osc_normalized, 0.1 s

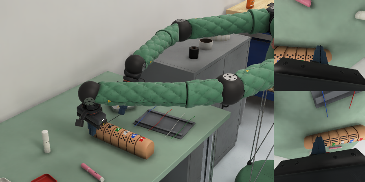R 940 345 89, 30 36 -88, -78 63 0, 0. L 1057 491 88, 4 -28 -96, 76 -62 21, 0. Camera 938 1772 923, -4 -89 -46, -100 5 -1

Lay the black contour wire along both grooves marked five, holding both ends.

[0.001, -0.002, -0.028, 0.000, 0.000, 0.000, 1.00, 0.000, 0.000, -0.029, 0.000, 0.000, 0.000, 1.00]
